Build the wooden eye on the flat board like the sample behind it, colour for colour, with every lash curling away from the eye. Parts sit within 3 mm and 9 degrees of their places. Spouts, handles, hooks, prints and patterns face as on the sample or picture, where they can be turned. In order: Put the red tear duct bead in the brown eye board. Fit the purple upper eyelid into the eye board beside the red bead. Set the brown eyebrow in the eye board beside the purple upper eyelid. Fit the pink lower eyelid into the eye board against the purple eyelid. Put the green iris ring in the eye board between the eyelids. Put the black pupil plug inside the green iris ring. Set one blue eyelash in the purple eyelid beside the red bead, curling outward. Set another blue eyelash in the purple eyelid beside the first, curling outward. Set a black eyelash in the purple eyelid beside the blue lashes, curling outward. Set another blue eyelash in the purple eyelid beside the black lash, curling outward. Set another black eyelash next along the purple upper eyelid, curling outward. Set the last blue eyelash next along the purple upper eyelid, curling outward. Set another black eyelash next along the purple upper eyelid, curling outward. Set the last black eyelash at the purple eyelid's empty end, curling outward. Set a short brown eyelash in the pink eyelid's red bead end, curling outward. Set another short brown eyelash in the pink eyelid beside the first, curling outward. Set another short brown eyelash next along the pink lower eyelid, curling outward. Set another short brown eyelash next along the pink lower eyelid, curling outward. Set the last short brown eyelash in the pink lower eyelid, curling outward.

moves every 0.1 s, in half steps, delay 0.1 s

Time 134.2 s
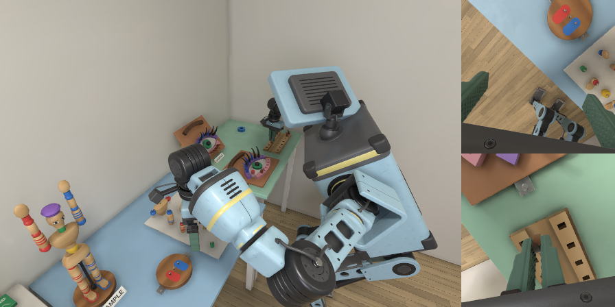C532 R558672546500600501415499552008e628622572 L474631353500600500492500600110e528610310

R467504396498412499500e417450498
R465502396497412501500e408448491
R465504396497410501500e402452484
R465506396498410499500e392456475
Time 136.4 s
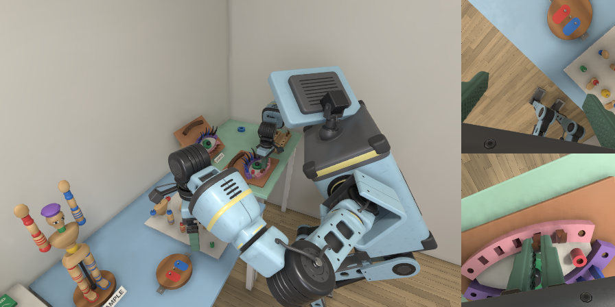C532 R542682496500600500442500419008e580605560 L474631353500600500492500600110e528610310

R500512500
R500512500
R500514500
R500514500
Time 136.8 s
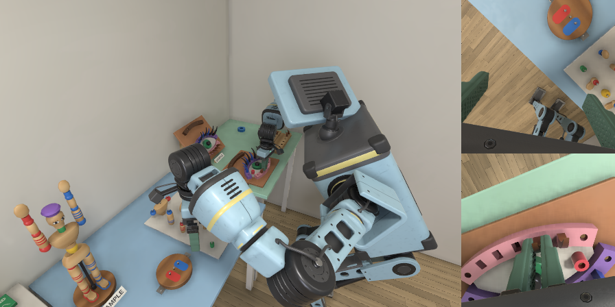C532 R542684496500600500442500419008e579606560 L474631353500600500492500600110e528610310

R500500500
hold
hold
hold
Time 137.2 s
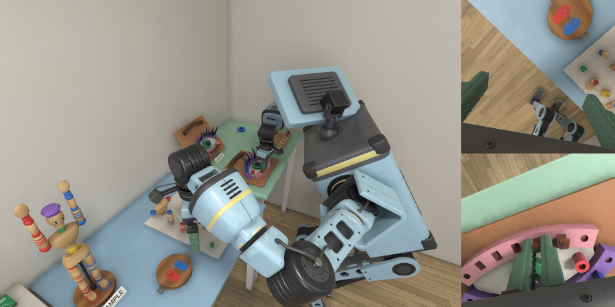C532 R542684496500600500442500419008e579606560 L474631353500600500492500600110e528610310

hold
hold
R500500500500500500510
R500500500500500500504
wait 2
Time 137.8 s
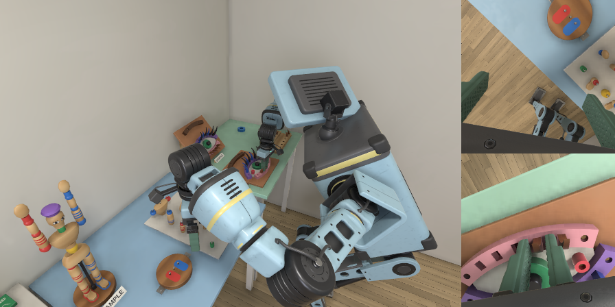C532 R542684496500600500442500419012e579606560 L474631353500600500492500600110e528610310

hold
R500482500
R500454500
R505434510500508500500
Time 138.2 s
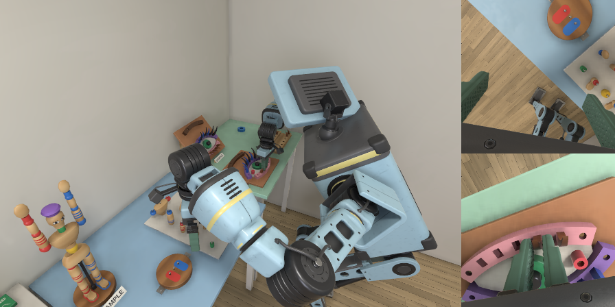C532 R542679496499600500442500418012e580604560 L474631353500600500492500600110e528610310

R510426527500522500500
R517438556500544500500e572496530
R528460587498568499512
R536482607498584499500
